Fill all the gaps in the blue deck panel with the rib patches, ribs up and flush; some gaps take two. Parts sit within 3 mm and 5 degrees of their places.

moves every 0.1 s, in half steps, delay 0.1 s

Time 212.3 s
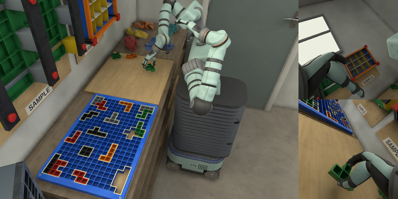C541 R505717591500600500407500462045t512510604i518567606m504568606e539634662 L543618516449558564559577477081t513510603i518411604m503410605e563672445

R493498451500538500500
R493496451498538501500
R492496449498538501500
R492496449501538502500
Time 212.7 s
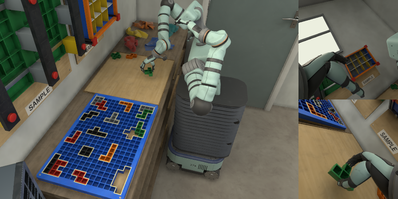C541 R503718579501600500400501492045t512510604i518567606m504568606e534630642 L543618516449558564559577477081t513510603i518411604m503410605e563672445

R491496451501538502500
R494496459498532501500
R497496469498524501500
R498496481500516500500
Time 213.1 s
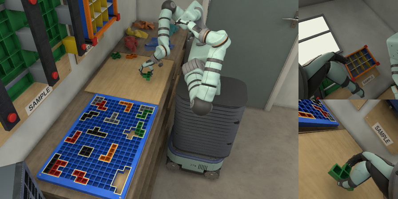C541 R500718568500600500402500519045t512510604i518567606m504568606e535628622 L543618516449558564559577477081t513510603i518411604m503410605e563672445

R498498490500508500500
Rt502518498m500494499
R503496501
hold
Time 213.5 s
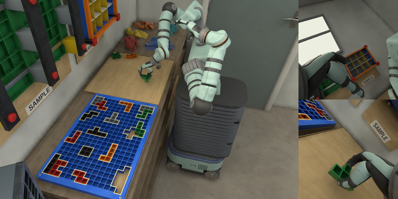C541 R499718565500600500404500527045t512510605i518567606m504568606e536629617 L543618516449558564559577477081t513510603i518411604m503410605e563672445

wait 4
R502496504
hold
hold
R503498501
